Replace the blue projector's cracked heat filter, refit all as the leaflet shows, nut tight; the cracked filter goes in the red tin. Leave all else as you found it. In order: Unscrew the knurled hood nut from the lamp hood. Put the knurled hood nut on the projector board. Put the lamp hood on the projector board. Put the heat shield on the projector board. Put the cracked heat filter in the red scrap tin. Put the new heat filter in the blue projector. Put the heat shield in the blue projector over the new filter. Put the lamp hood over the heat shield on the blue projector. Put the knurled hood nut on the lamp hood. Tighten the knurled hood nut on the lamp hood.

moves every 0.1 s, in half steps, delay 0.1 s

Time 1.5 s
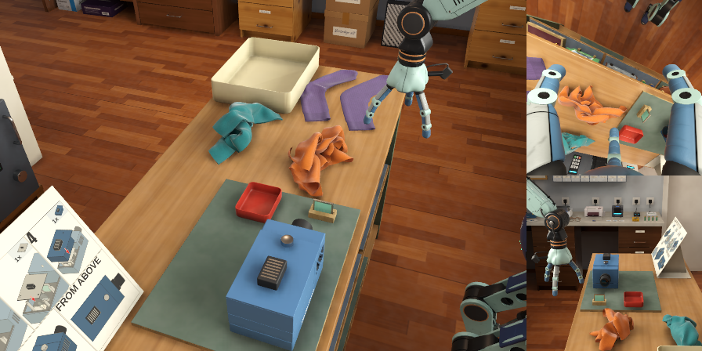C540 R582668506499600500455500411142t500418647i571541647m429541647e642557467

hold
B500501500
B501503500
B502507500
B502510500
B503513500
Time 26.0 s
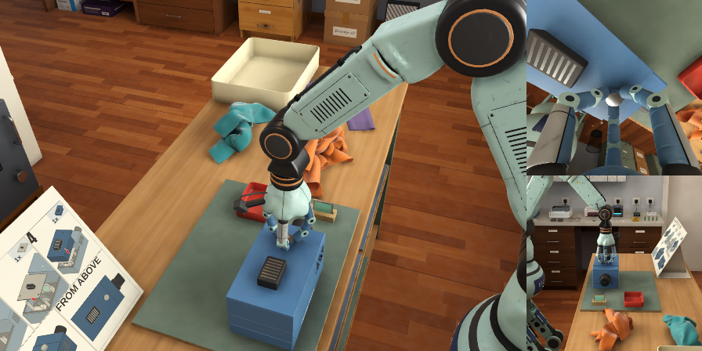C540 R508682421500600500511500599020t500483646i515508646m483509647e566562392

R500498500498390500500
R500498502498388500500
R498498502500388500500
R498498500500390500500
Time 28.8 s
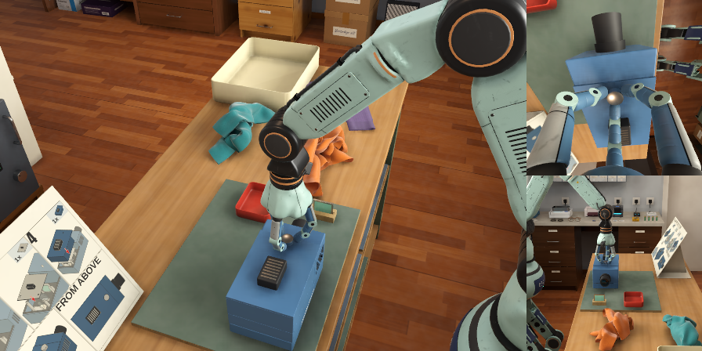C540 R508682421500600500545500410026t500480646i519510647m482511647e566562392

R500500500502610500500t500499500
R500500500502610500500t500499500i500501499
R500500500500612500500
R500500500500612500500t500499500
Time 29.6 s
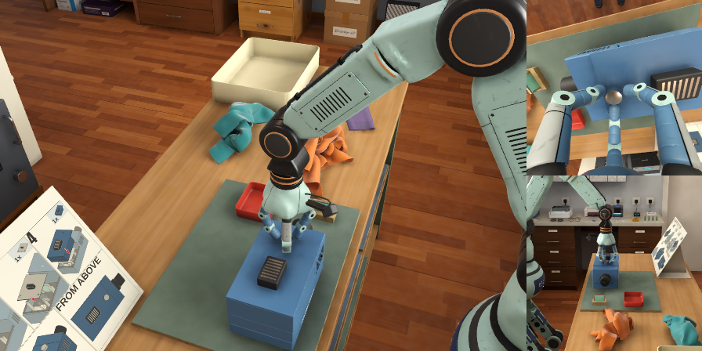C540 R508682421500600500407500463031t500477646i521512646m480512647e566562392

R500500500500612500500
R500500500500612500500
R500500500500608500500
R500500500500608500500
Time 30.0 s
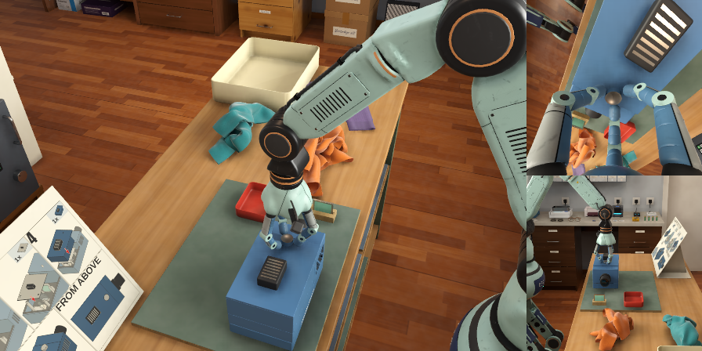C540 R508682421500600500411500545031t500477646i521512646m480512647e566562392

R500500500502612500500
R500500500502610500500
R500500500500612500500
R500500500500610500500
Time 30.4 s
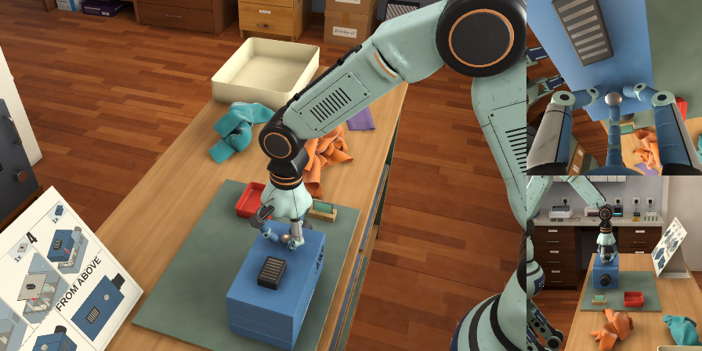C540 R508682421500600500473500596031t500477646i521512646m480512647e566562392

R500500500502612500500
R500500500502610500500
R500500500502610500500
R500500500502610500500
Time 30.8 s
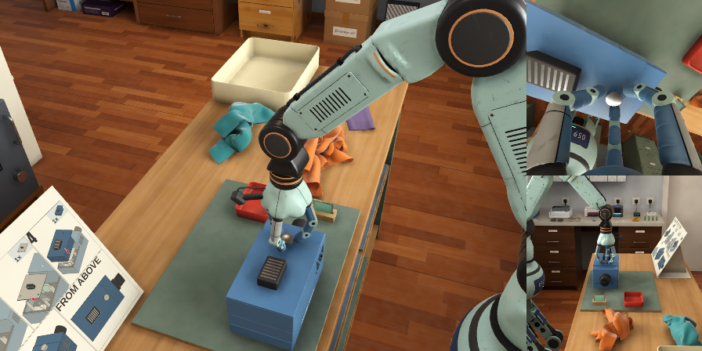C540 R508682421500600500554500584031t500477646i521512646m480512647e566562392

R500500500502610502500t500504500i496498500m504497500
R500500500500610502500
R500500500500606500500t500504500m504497500
R500500500500578500500t500504500i496498500m500499499
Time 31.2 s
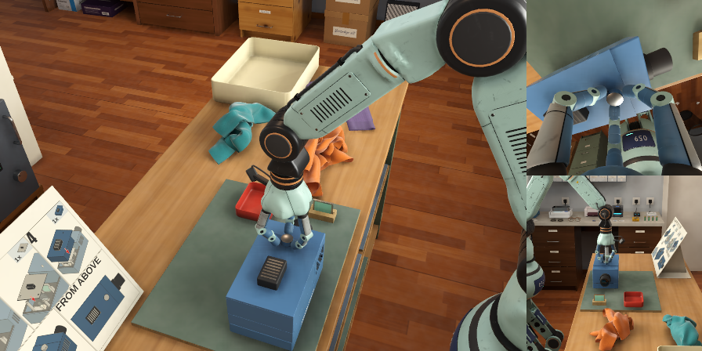C540 R508682421500600500599500517026t500480646i518511646m482511647e566562392

R500500500500540500500t500504500i498499500
R500500500500478500500t500500499i499500500m502498499
R500500500500420500500t500503498i494498497m508495497
R500500500500392500500t500507497i490494495m513493495
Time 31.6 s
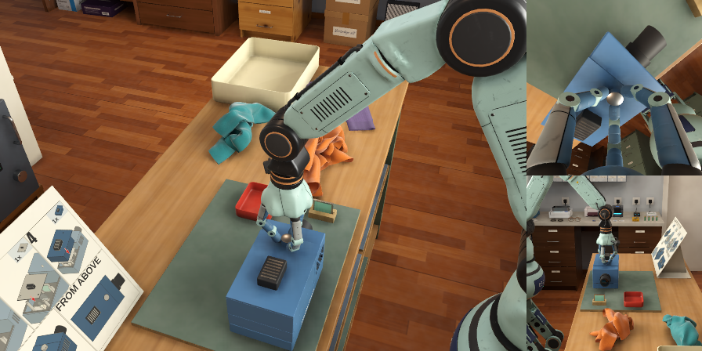C540 R508682421500600500599500490023t500482647i517510647m482510647e566562392

R500500500500388500500t500509496i488492493m515494493
R500500500500390500500
R500498500498388500500
R500498500498390500500m515496494
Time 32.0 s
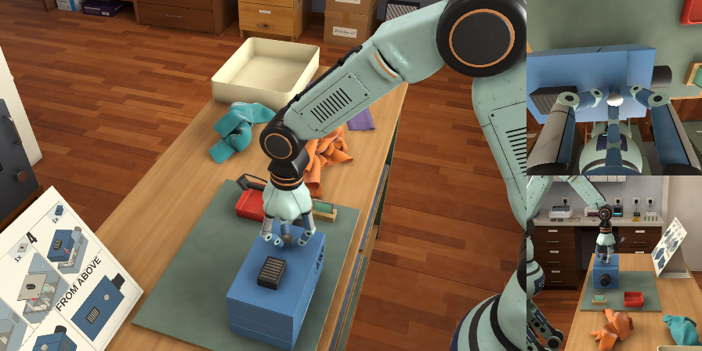C540 R508682421500600500575500566020t500483646i516509646m483508646e566562392

R500498502500390500500
R500498502500388500500
R498498502498390500500
R498498502498390500500
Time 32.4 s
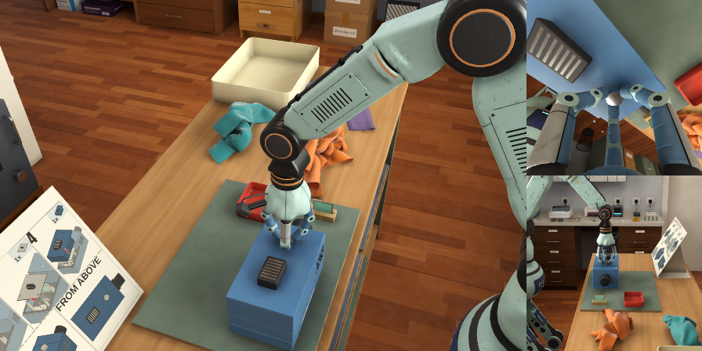C540 R509682421500600500501500600020t500482646i516509646m484509647e566562392

R498498500500388500500
R498498500500388500500
R498498500498390500500
R498498500498388500500
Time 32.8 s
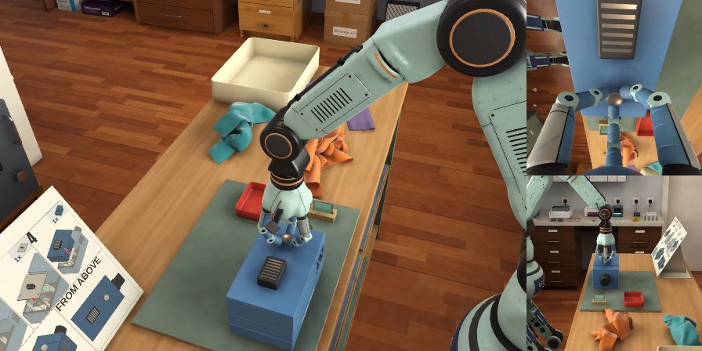C540 R509682421500600500427500568020t500482646i516508646m484508647e566562392

R498498500500390500500
R498498500500388500500
R498498500498390500500
R498498500498388500500t500509496m514497494
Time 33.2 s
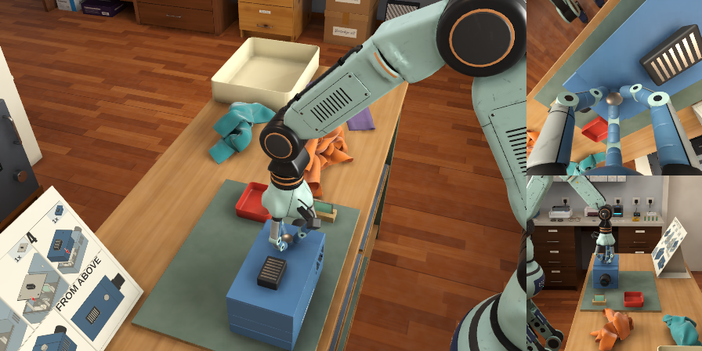C540 R509682421500600500400500492020t500482646i516508646m484508647e566562392

R498498500500388500500
R498498498500390500500
R498498498498390500500
R498498498498388500500
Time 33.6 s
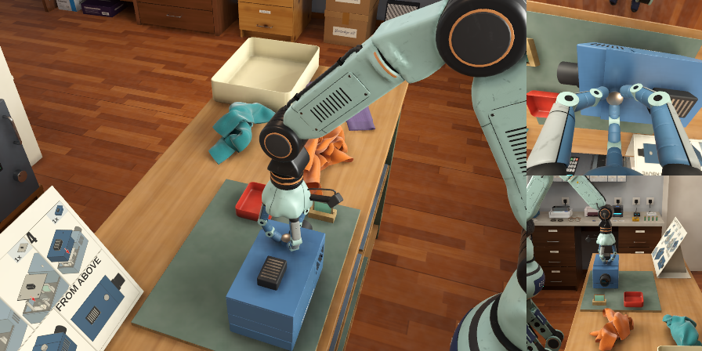C540 R509682421500600500439500421020t500482646i517508646m485509646e566562392

R500498498500390500500
R500498498500390500500
R500498498498390500500
R500498500498388500500i487495494
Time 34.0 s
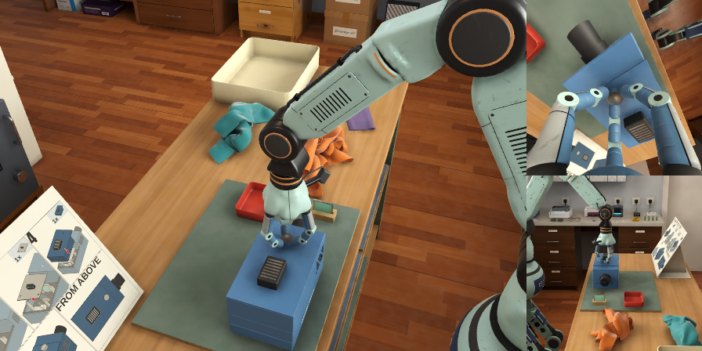C540 R508682421500600500518500402020t500482646i517508646m485509646e566562392

R500498500500398500500
R500498500500434500500
hold
hold
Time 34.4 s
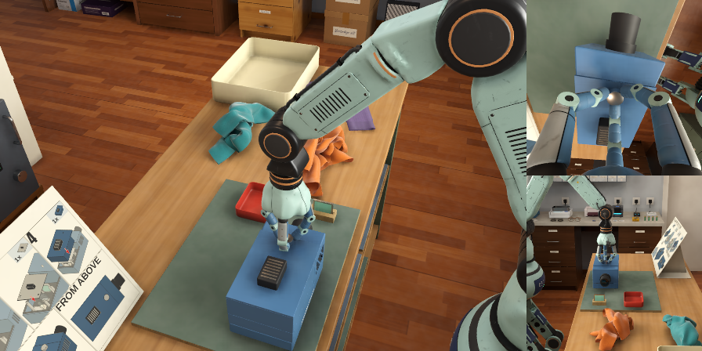C540 R508682421500600500577500436020t500483646i517509646m485510647e566562392

Rt500505498i490497496m509497496
Rt500503499i492497497m507498497
R500498500500504500500t500501499i497499499m503499499
R500500500500512500500t500499500i501500500m499500500
R502500500500534500500t500497500i503501500m498501500
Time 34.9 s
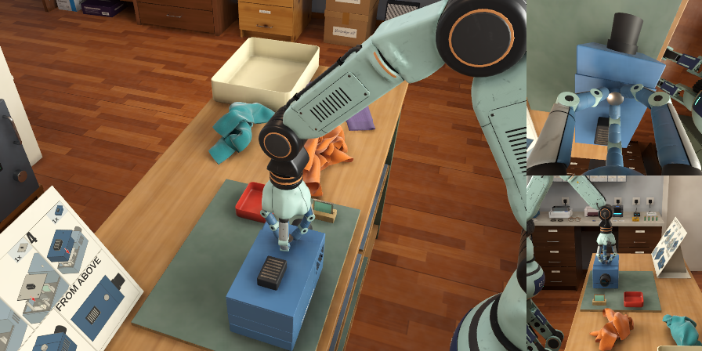C540 R508682421500600500577500436021t500482646i518509646m484510647e566562392

R502500500500558500500t500497500i502502500m498501500
R500500500500582500500
R500500500502600500500i500501500m499501500
R500500500502610500500t500499500m498501500
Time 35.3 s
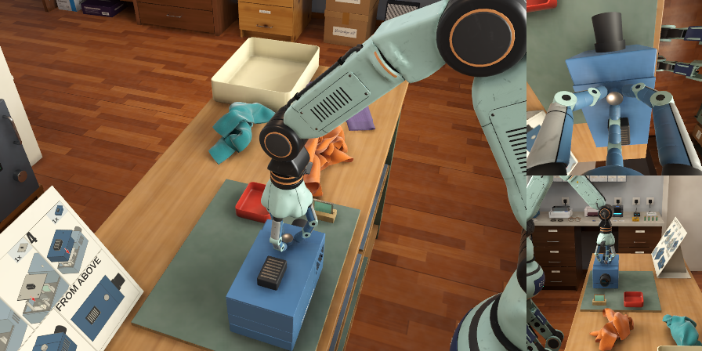C540 R509682421500600500545500411027t500479646i520510647m482511647e566562392

R500500500500610500500t500498501i500501500
R500500500500612500500
R500500500500610500500
R500500500502610500500t500499500
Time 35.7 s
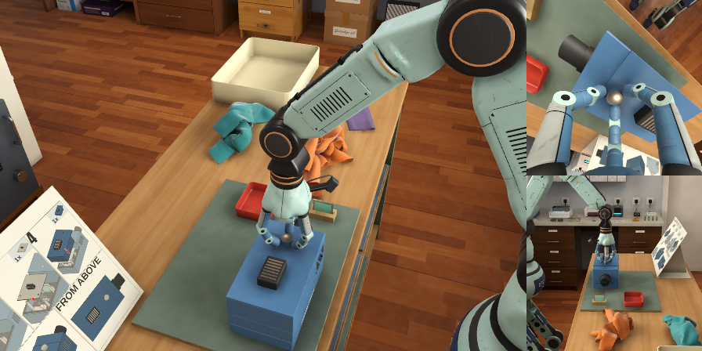C540 R509682421500600500464500407029t500478646i520511647m480512647e566562392

R500500500502612500500
R500500500500612500500
R500500500500610500500
R500500500500610500500
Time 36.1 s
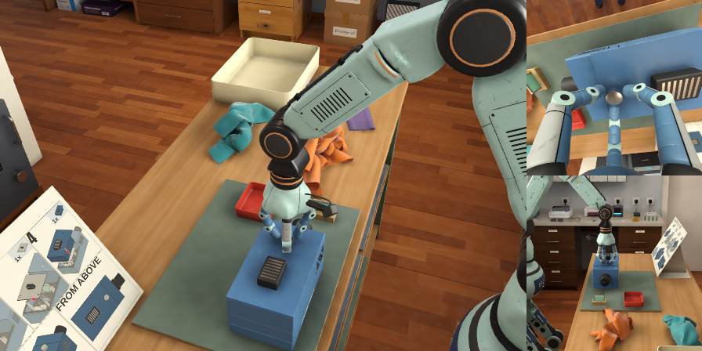C540 R509682421500600500407500464030t500477646i520512647m480512647e566562392

R500500500500610500500
R500500500500608500500
R500500500502612500500
R500500500502610500500
